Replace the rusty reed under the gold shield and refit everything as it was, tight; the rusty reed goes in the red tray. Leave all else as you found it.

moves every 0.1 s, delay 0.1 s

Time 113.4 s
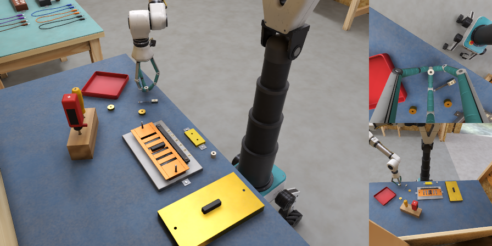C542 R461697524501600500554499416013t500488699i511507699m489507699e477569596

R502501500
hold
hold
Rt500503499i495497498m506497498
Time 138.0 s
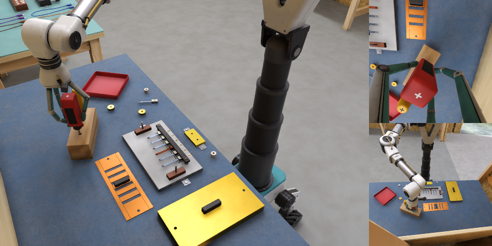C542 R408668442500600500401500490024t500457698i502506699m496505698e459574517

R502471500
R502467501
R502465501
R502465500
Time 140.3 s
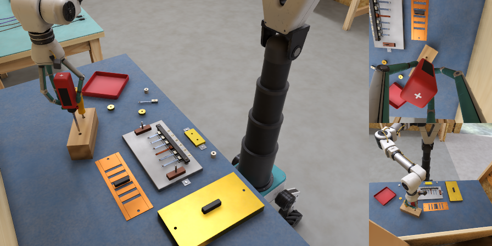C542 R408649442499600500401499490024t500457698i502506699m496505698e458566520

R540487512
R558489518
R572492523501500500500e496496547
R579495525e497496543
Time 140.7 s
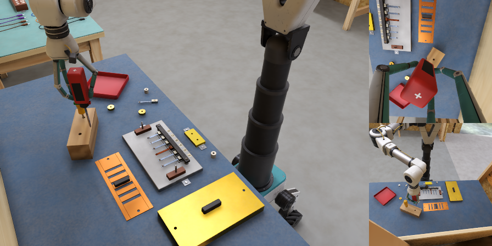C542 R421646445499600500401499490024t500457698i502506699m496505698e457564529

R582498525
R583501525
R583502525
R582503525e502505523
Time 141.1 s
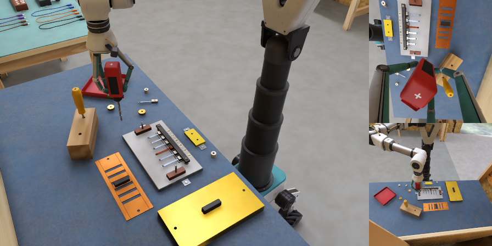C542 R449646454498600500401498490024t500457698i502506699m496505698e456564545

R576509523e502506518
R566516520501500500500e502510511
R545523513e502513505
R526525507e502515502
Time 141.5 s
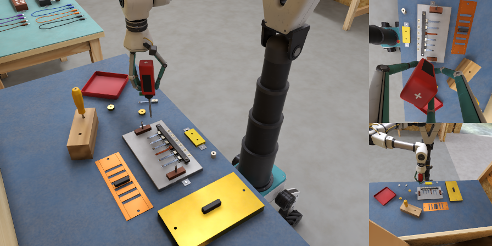C542 R469650460498600501401498490024t500457698i502506699m496505698e457566548

R511519502e501509502
hold
R501502500500500499500
hold
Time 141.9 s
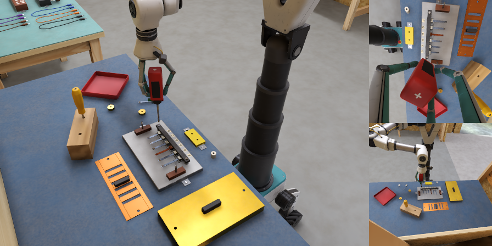C542 R473657461498600501401498490024t500457698i502506699m496505698e457569548

hold
hold
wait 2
R501498499
hold
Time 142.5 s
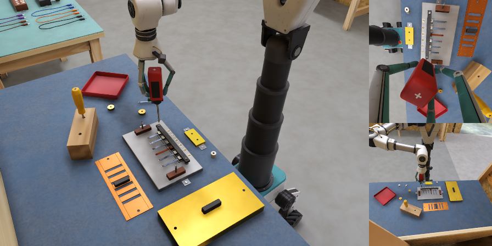C542 R473656461499600501401499490024t500457698i502506699m496505698e457569548

hold
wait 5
R502499500
R502500501500500501500
R502502501
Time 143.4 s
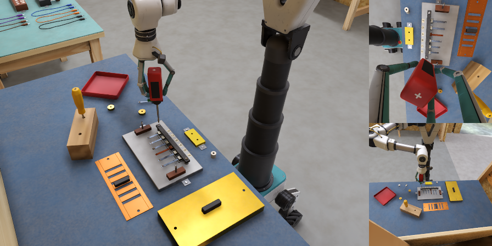C542 R473657460499600501401499490024t500457698i502506699m496505698e457569548

R502504500
R501504500
R501504500
R501503500
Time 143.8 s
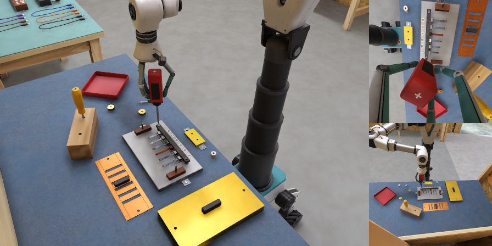C542 R473659460498600501401498490024t500457698i502506699m496505698e457570548

R502503500
R502503500
R502503500
hold
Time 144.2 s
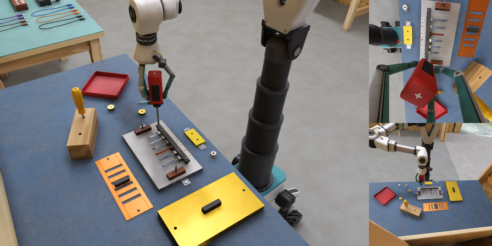C542 R473660461498600501401498490024t500457698i502506699m496505698e457571548

R502498500
hold
hold
hold
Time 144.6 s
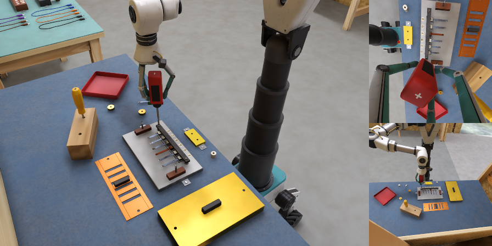C542 R473660461498600501401498490024t500457698i502506699m496505698e457571548

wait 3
R501499500
R501501500
R501502500
R502503500
hold
hold
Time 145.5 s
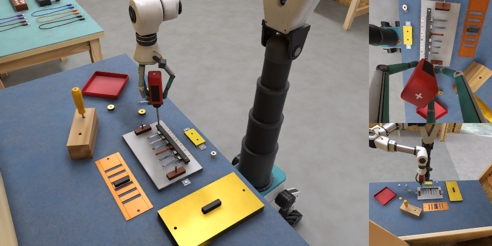C542 R473660460498600501401498490025t500457698i502506699m495505698e457571548

hold
R501503501
hold
hold
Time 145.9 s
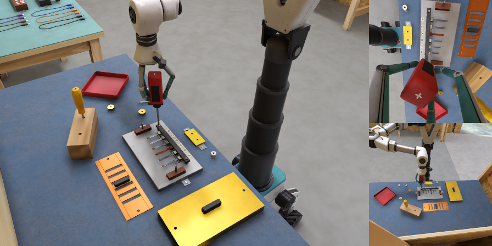C542 R473660460498600501401498490025t500457698i502506699m495505698e457572548

R502503500
hold
hold
R501503501
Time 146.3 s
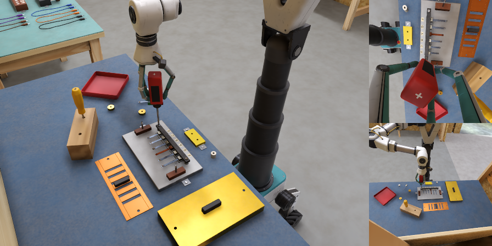C542 R473660460498600501401498490025t500457698i502506699m496505698e457572548

hold
hold
hold
hold
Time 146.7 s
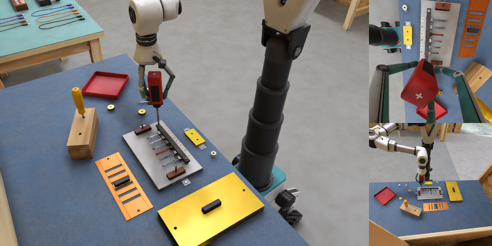C542 R473660460498600501401498490025t500457698i502506699m496505698e457572548

hold
R502503501
hold
hold
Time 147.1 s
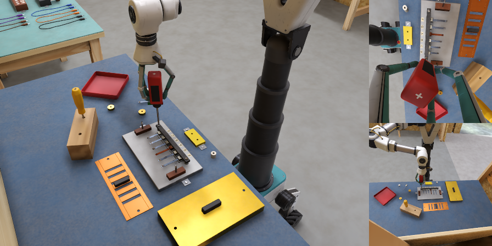C542 R473660460498600501401498490025t500457698i502506699m496505698e457572548

hold
R502503501
hold
hold
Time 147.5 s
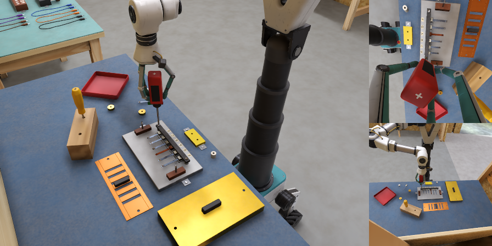C542 R473660460498600501401498490025t500457698i502506699m496505698e457571548

R501503501
hold
hold
R502503501
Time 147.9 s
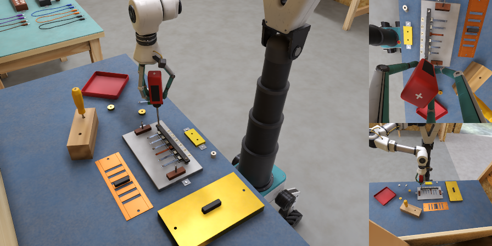C542 R473660460498600501401498490025t500457698i502506699m496505698e457571548

hold
R502502501
hold
R502503501
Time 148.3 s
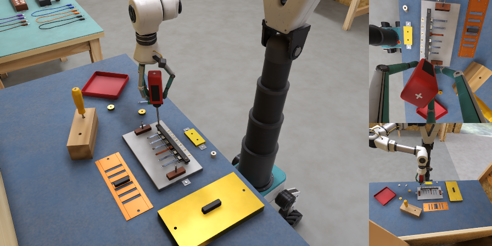C542 R473660460498600501401498490025t500457698i502506699m496505698e457571548

hold
hold
hold
hold
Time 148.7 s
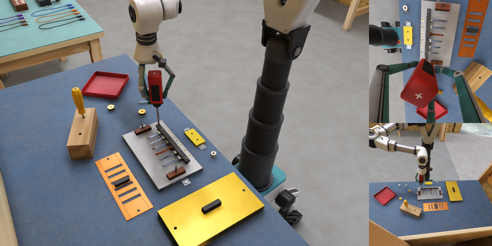C542 R473660460498600501401498490025t500457698i502506699m496505698e457571548

R501503501
hold
hold
hold
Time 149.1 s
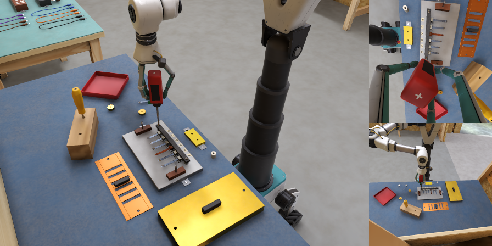C542 R473659460498600501401498490025t500457698i502506699m496505698e457571548

R502503501
hold
hold
hold
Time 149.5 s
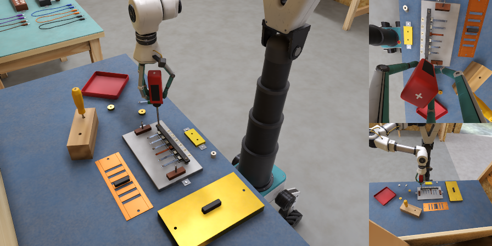C542 R473659460498600501401498490025t500457698i502506699m496505698e457571548

hold
hold
hold
hold
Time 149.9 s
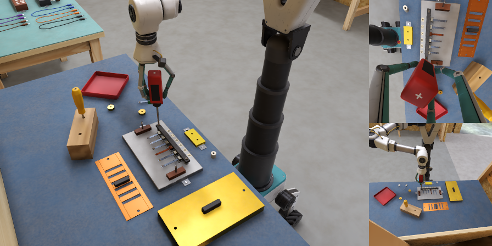C542 R473659460498600501401498490025t500457698i502506699m496505698e457571548

hold
hold
R502502500
R502503500
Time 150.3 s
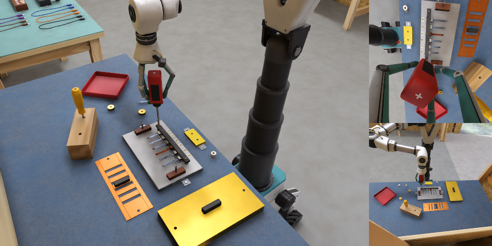C542 R473659460498600501401498490025t500457698i502506699m496505698e457571548

hold
hold
hold
hold
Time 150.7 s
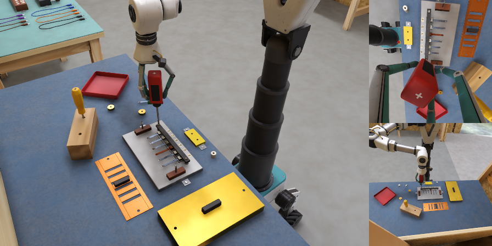C542 R473659460498600501401498490025t500457698i502506699m496505698e457571548

hold
hold
hold
hold
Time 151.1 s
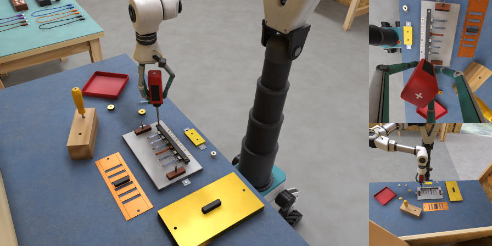C542 R473659460498600501401498490025t500457698i502506699m496505698e457571548

hold
hold
hold
R502501501
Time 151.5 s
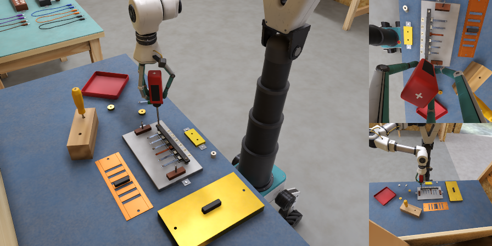C542 R473659460498600501401498490025t500457698i502506699m496505698e457571548

R502499501
R501495501
R501491500
R502483500
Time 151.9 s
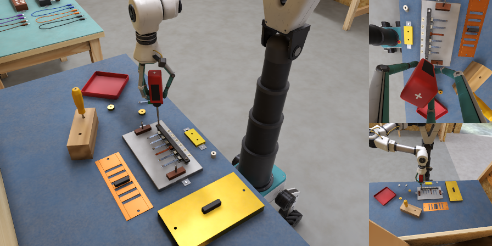C542 R473659461498600501401498490025t500457698i502506699m496505698e457571548

R503475498
R508467492
R513465482
R525475462
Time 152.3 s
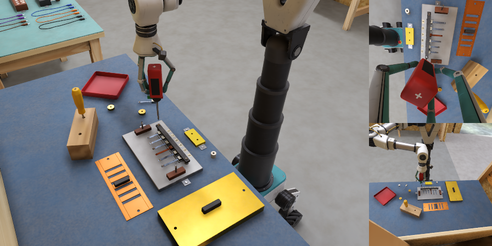C542 R474652460498600501401498490025t500457698i502506699m496505698e457569548

R537489445e500498440
R545500432e505505424
R549505428e510505421
R549509430
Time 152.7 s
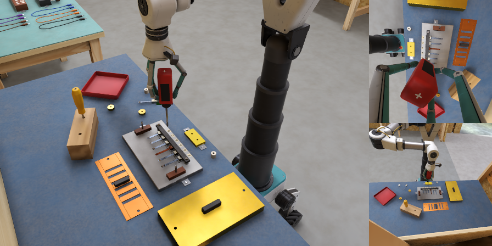C542 R484648443498600501401498490025t500457698i502506699m496505698e457567531

R545513436
R533520453
R520524472
R510519488
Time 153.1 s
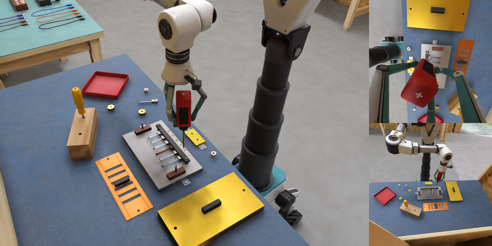C542 R497654423498600502401498490025t500457698i502506699m496505698e462571507

R504510497
hold
R501499501499500500500
R502498500
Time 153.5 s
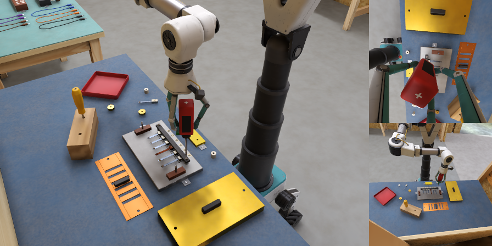C542 R498658421498600501401498490025t500457698i502506699m496505698e463574504

R502498500
hold
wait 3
R502499499
R502500498
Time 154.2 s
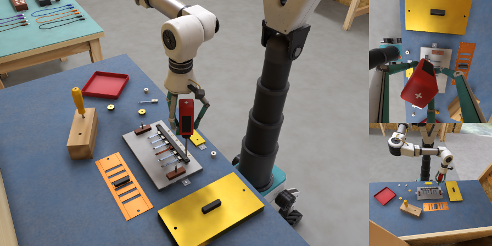C542 R498658421498600501401498490025t500457698i502506699m496505698e463574504

R502501498
hold
hold
R501500499
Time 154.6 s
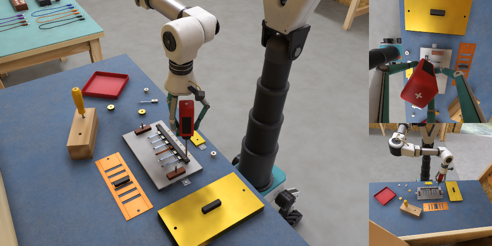C542 R498659421498600501401498490025t500457698i502506699m496505698e464575504

R501501500
R501502500
R502502500
R502502500
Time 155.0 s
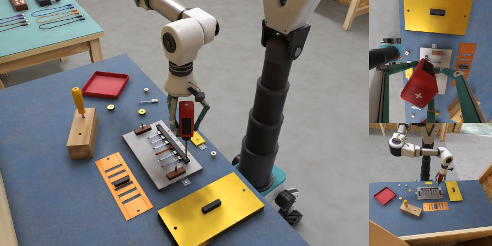C542 R498660420498600501401498490025t500457698i502506699m496505698e464575504

R502502500
hold
R501498500
hold
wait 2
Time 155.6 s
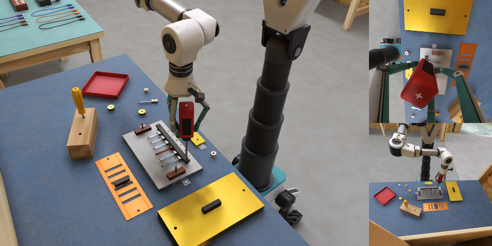C542 R498660420498600501401498490025t500457698i502506699m496505698e464576504

hold
hold
R502499500
R502501500
R502502500
R502503500
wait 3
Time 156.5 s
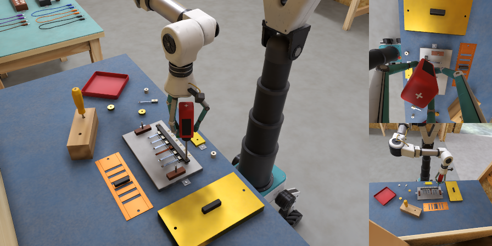C542 R498660420498600500401498490025t500458698i502506699m496505698e464576504

hold
hold
R501504501
hold
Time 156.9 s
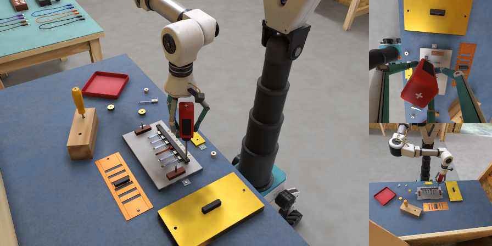C542 R498660420498600500401498490025t500457698i502506699m496505698e464576504

R501503501
hold
hold
hold
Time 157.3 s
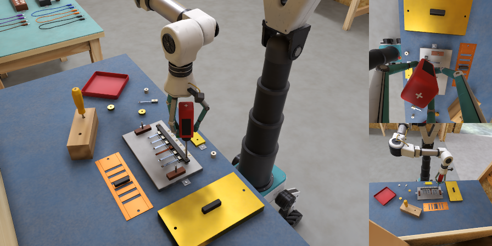C542 R498660420498600500401498490025t500458698i502506699m496505698e464576504

hold
hold
hold
hold
